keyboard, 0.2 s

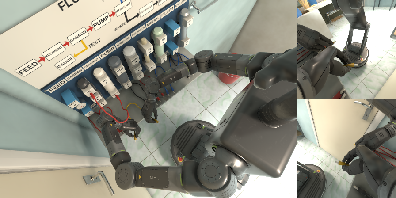R -69 934 238, 26 93 -27, -63 -5 -78, 6, tips 15 35 125, 23 57 126, 6 56 126, -10 43 56, -22 42 51. L -188 945 148, 9 93 -36, -96 -1 -28, 6, tips 14 -35 124, 23 -54 126, 6 -57 125, -10 -43 56, -22 -42 51. Base. Camera 972, -10 92 37, 99 11 0

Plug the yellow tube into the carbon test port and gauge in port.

R> a2 r26 s18 i3 q8 j12 x6 L> a4 r14 s15 i10 e9 j5 x6
